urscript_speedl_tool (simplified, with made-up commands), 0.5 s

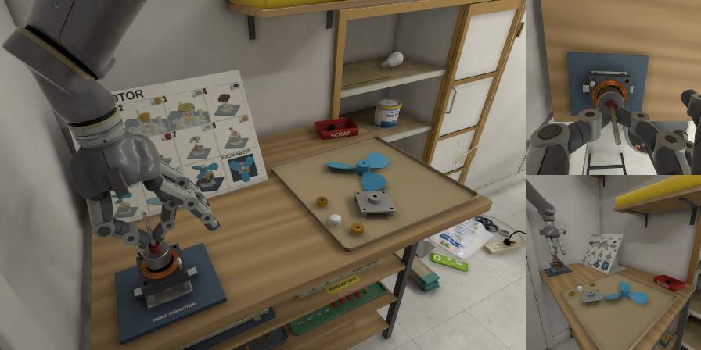R -200 346 377, 8 100 4, 91 -9 41, 2, tips 0 -14 175, 30 95 176, 0 11 177, -30 95 176. Base. Camera 488, -3 55 84, 100 5 0

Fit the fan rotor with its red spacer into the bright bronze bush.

speedl(in_tool([0.000, -0.003, 0.033, -0.02, 0.01, 0.00]), a=5)
rq_move(255)
set_thumb([0.000, 0.000, 0.000])
set_index([0.000, 0.000, 0.000])
set_middle([0.000, 0.000, 0.000])
set_ring([0.000, 0.000, 0.000])
set_base([0.000, 0.000, 0.000])
